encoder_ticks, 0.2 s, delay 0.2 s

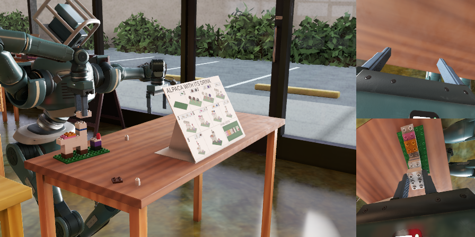R joints 143 42 -118 132 -54 74 -5, 292 -142 169, 1 0 -100, -99 17 -1, 30. L joints 147 97 -133 138 96 -104 44, 269 351 91, -1 0 -100, 0 -100 0, 110. Torso joints 220. Base. Camera 1400 -1108 503, -55 80 -24, 82 57 1
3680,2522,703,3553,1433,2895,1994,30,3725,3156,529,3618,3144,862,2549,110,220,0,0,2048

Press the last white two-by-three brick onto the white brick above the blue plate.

3675,2522,699,3558,1425,2889,1998,0,3725,3156,529,3618,3143,862,2549,110,220,0,0,2048
